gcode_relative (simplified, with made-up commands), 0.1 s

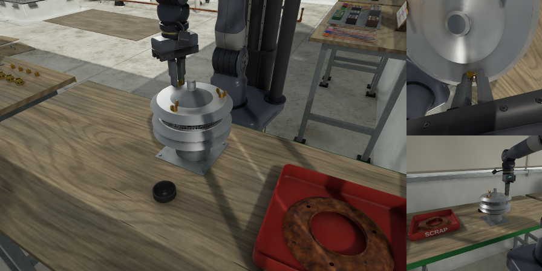R 399 47 191, 0 0 -100, 96 -27 0, 11. Base. Camera 891 509 507, -64 -49 -60, -61 79 0

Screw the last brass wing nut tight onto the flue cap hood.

G91 G1 X0.0 Y0.0 Z0.0 A-0.1 B0.0 C-11.1 S0.0
